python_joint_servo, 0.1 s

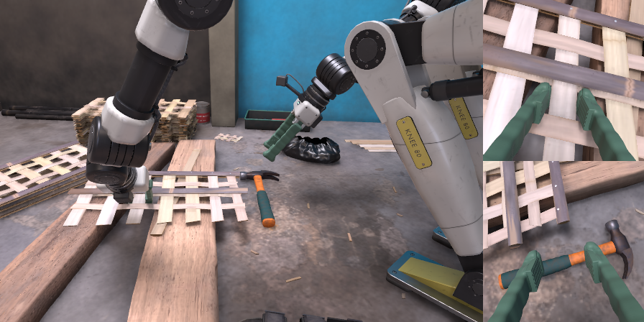R joints 71 7 -93 74 8 -43 46, 494 114 151, 42 41 -81, 72 -70 2, 50. L joints 74 29 -111 17 30 29 -93, 619 439 66, 54 -41 -73, -59 -81 2, 31. Torso joints 24. Camera -146 745 535, 70 -58 -42, -64 -77 0
right.servo_j([1.240, 0.116, -1.627, 1.288, 0.132, -0.744, 0.800])
right.gripper.move(0.050)
left.servo_j([1.291, 0.498, -1.940, 0.290, 0.524, 0.502, -1.616])
left.gripper.move(0.031)
torso.move(0.024)

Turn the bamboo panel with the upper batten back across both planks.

right.servo_j([1.240, 0.115, -1.627, 1.286, 0.132, -0.743, 0.801])
left.servo_j([1.297, 0.508, -1.947, 0.315, 0.517, 0.488, -1.619])
left.gripper.move(0.000)
